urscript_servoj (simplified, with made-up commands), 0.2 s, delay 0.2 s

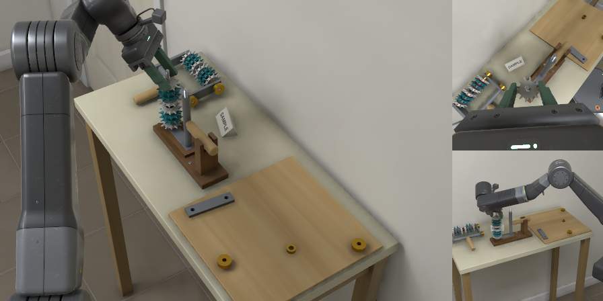R joints -40 60 46 -32 85 -68, 675 289 170, 22 -50 -84, -91 -41 0, 46. Torso joints 492. Camera -207 -527 1102, 58 43 -70, 59 -80 0
servoj([-0.6953, 1.0429, 0.8050, -0.5542, 1.4829, -1.1946])
rq_move(149)
set_torso([0.492])

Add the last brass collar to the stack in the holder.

servoj([-0.6903, 0.9880, 0.8251, -0.5538, 1.5095, -1.2169])
